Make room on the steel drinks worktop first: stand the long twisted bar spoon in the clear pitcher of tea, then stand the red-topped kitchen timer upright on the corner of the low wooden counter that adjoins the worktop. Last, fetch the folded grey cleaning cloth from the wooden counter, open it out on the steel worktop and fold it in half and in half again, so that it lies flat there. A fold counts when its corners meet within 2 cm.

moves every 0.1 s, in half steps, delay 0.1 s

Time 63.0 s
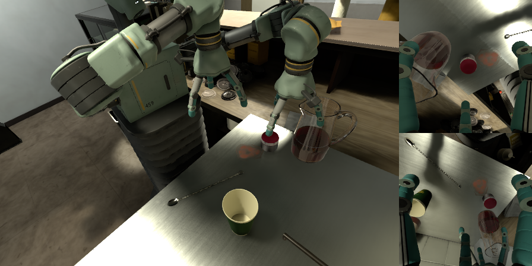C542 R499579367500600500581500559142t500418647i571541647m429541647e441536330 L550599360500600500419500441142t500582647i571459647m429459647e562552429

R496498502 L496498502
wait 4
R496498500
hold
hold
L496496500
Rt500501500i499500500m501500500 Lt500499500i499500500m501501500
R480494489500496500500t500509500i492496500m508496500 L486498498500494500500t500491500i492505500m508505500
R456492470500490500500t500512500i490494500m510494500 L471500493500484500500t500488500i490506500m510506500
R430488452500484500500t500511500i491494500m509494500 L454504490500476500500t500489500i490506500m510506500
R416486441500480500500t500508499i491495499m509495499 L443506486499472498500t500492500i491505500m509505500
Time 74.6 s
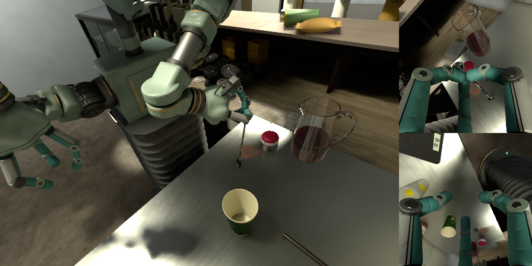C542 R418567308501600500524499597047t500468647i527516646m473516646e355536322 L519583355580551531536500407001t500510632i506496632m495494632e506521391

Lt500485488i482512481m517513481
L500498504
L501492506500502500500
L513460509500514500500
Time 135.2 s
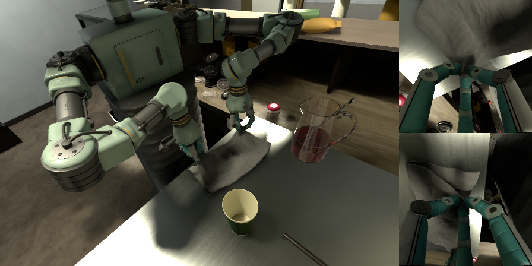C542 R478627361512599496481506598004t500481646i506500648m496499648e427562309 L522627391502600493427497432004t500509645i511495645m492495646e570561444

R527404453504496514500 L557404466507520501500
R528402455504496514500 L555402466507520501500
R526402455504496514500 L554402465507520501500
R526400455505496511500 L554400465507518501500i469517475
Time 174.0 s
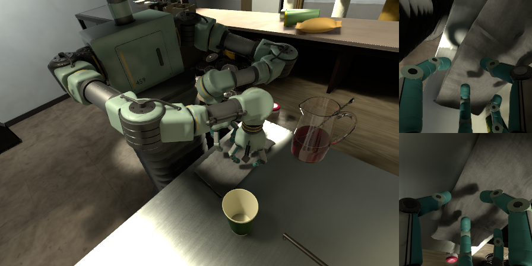C542 R519638357493599508435490576052t500466646i529517647m470517647e457565331 L500639379507599492598495518052t500534647i529483646m471483647e557581417

R485540487 L487538495499502498500e490514493
R491532495500502500500 L493530499e496512500
R494526501 L496524500e498508501
R496516500 L496516502
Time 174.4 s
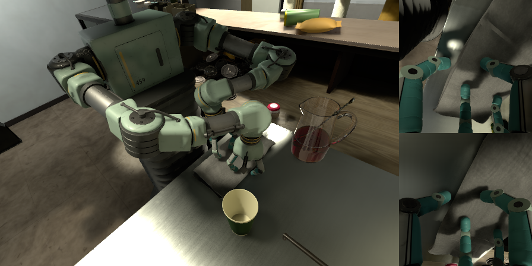C542 R518645355493599509436489576052t500466646i529517646m470517647e456569330 L499644379507599492598494517052t500534647i529483646m470483647e556583416

hold
hold
Rt500503500i497498500m503498500 Lt500496500i497502500m504501500
Rt500504500i496498500 Lt500495500i496502500
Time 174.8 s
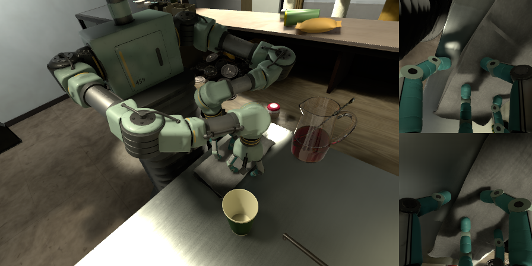C542 R518645355493599509436489576052t500467646i529517646m470517646e456570330 L499645379508599491598494517052t500534647i529484646m470484646e556583416

Lm504502500
R498504501t500504500i497498500m503497500 Lt500495500i496502500m504502500
Rt500504500i497498500m503497500 Lt500495500i496502500m504502500
Lt500495500m504502500
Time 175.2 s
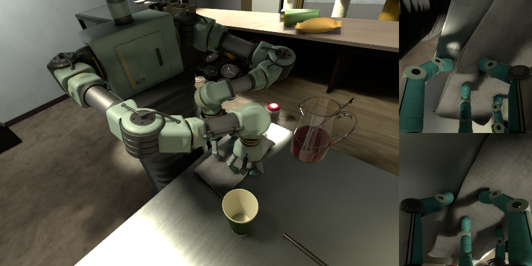C542 R518645355493599509436489576045t500472646i527516646m472517646e456570331 L499645378508599491598494517044t500530647i524486646m473485646e556583416

Rt500504500i497498500m503497500 Lt500494499i496502500m504502500
Rt500504500m503497500 Lt500499499i496502500m504502500
R497504499i497497500 Lm504502500
Rt500504500m499499500 Li496502500m500499500
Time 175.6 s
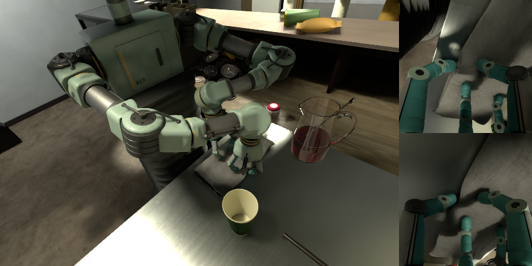C542 R518645355493599509436488576041t500476646i525515646m473517646e456570331 L499645378508599491598494517038t500529646i520488646m474486647e556583416

Rt500504500i501500500 Li496502500
Lt500501500
Rt500504500 Li496502500
Rt500504501m499499501 Li496503500
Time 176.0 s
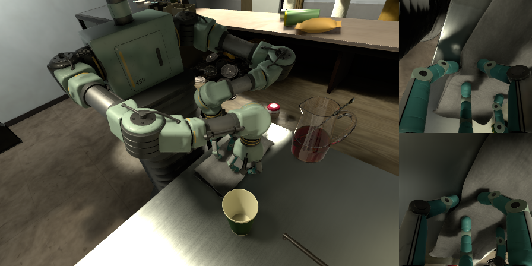C542 R518645355493599509436488576039t500480646i525516646m473518646e456570331 L499645378508599491598494517037t500530646i517490647m474486646e556583416

Ri502500501m498499501 Li496503500
Rt500504500 Li496503500
Rt500506500 Li495503500
Rt500506500 Li495503500
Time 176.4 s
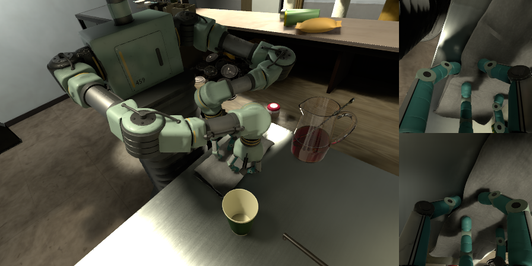C542 R518645355493599509436489576036t500485647i525516646m473518646e456570331 L499645378508599491598494517034t500530646i513492647m473487646e556583416

Rt500505500 Li495503499
Rt500506500 Li494503499
Rt500506499 Li494503499
Rt500506499 Li495503500
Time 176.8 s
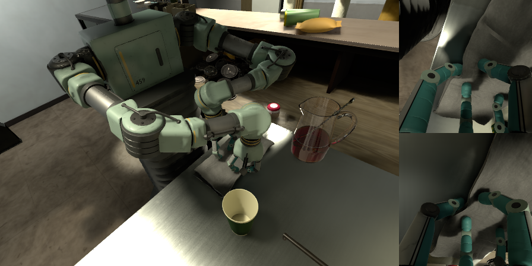C542 R518645355493599509436489576032t500491647i525517646m473518646e456570331 L499645378508599491598494517031t500530646i509494647m473487646e556583416

Rt500506499 Li495504499
Rt500506500 Li495504499
Li494504499
Rt500505497i496495499m504494499 Lt500501500i494504499
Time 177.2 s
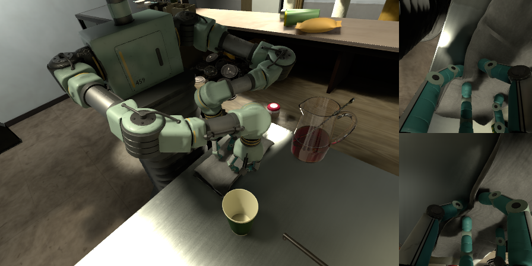C542 R518645355493599509436489576029t500496648i525517646m473519646e456570331 L499645378508599491598494517028t500530646i505496648m473487646e556583416

Rt500515490i482487492m519486492 Lt500495499i492506495m508502498
Rt500523483i470480483m530479483 Lt500483494i480513483m521509491
Rt500523482i469480480m531479480 Lt500474488i472518471m532516482
Rt500519486i475481482m524483484 Lt500474487i473516472m531515481
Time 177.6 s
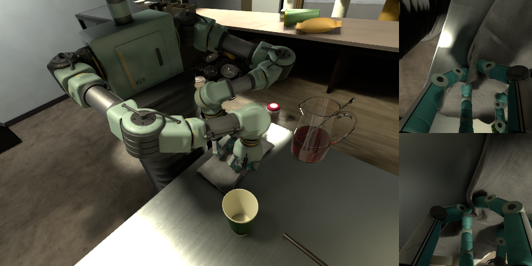C542 R518646355493599509436488576015t500504642i516514643m484513643e456570331 L499645378508599491598494517015t500523644i497503642m481493643e556583416

Ri476481483 Lt500478489i475514476m527512484
hold
hold
R497502499
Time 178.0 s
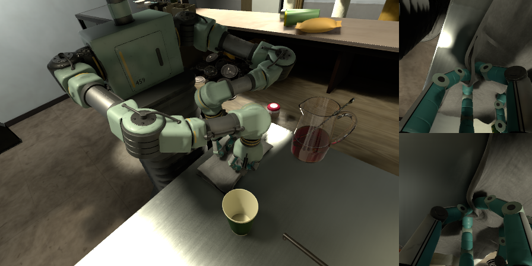C542 R518645355493599509436488576015t500505642i516515643m484513643e456570331 L499645378508599491598494517014t500522644i497503642m482494643e556583416

Rt500519486 Lt500478489
Ri475480482 L497504503
Li474513475
hold
